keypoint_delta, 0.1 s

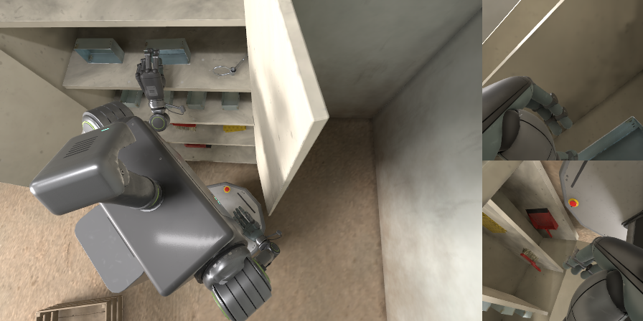R -99 1341 94, -52 -39 76, -35 91 23, 114, tips 18 -12 147, 25 124 148, 4 125 149, -15 125 145, -33 122 123. L -389 786 643, -4 3 100, -3 100 -3, 30, tips 18 -31 148, 28 -79 149, 7 -79 149, -12 -48 79, -25 -46 71. Camera 1994, -8 96 27, 100 8 0

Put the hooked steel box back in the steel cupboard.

R500500500t500500500i500500500m500500500r500500500l500502499 L484488476468473502470464488t501501500i500500500m500500500r500500500l500500500
